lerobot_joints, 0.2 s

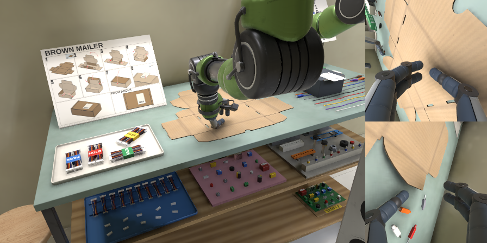R joints -4 20 56 9 -65 -39, 673 -95 54, 62 52 -59, 45 38 81, 60, tips 0 -39 145, 12 38 146, -12 38 146. L joints -5 -14 94 5 -75 -48, 429 104 27, 45 -57 -68, -42 54 -73, 11, tips 0 15 145, 12 -14 146, -12 -14 146. Torso joints 760. Base. Camera -289 479 443, 84 -27 -47, -34 -94 -8
{"right_j1.pos": -4.3, "right_j2.pos": 19.9, "right_j3.pos": 56.0, "right_j4.pos": 8.9, "right_j5.pos": -64.6, "right_j6.pos": -38.9, "right_grip.pos": 47, "right_thumb_x.pos": 0.0, "right_thumb_y.pos": -39.0, "right_thumb_z.pos": 145.4, "right_index_x.pos": 11.5, "right_index_y.pos": 37.8, "right_index_z.pos": 146.4, "right_middle_x.pos": -11.5, "right_middle_y.pos": 37.8, "right_middle_z.pos": 146.4, "left_j1.pos": -5.5, "left_j2.pos": -13.7, "left_j3.pos": 93.6, "left_j4.pos": 5.1, "left_j5.pos": -74.9, "left_j6.pos": -47.5, "left_grip.pos": 9, "left_thumb_x.pos": 0.0, "left_thumb_y.pos": 14.5, "left_thumb_z.pos": 145.3, "left_index_x.pos": 11.5, "left_index_y.pos": -13.6, "left_index_z.pos": 146.4, "left_middle_x.pos": -11.5, "left_middle_y.pos": -13.6, "left_middle_z.pos": 146.4, "t1.pos": 760.0, "forward.pos": 0.0, "left.pos": 0.0, "turn_left.pos": 0.0}

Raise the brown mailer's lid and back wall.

{"right_j1.pos": -4.3, "right_j2.pos": 20.0, "right_j3.pos": 55.9, "right_j4.pos": 8.9, "right_j5.pos": -64.6, "right_j6.pos": -38.9, "right_grip.pos": 48, "right_thumb_x.pos": 0.0, "right_thumb_y.pos": -38.8, "right_thumb_z.pos": 145.4, "right_index_x.pos": 11.5, "right_index_y.pos": 38.2, "right_index_z.pos": 146.4, "right_middle_x.pos": -11.5, "right_middle_y.pos": 38.2, "right_middle_z.pos": 146.4, "left_j1.pos": -5.5, "left_j2.pos": -13.3, "left_j3.pos": 91.6, "left_j4.pos": 5.2, "left_j5.pos": -73.5, "left_j6.pos": -47.7, "left_grip.pos": 10, "left_thumb_x.pos": 0.0, "left_thumb_y.pos": 15.2, "left_thumb_z.pos": 145.3, "left_index_x.pos": 11.5, "left_index_y.pos": -13.6, "left_index_z.pos": 146.5, "left_middle_x.pos": -11.5, "left_middle_y.pos": -13.6, "left_middle_z.pos": 146.5, "t1.pos": 759.9, "forward.pos": -0.1, "left.pos": 0.1, "turn_left.pos": 0.0}
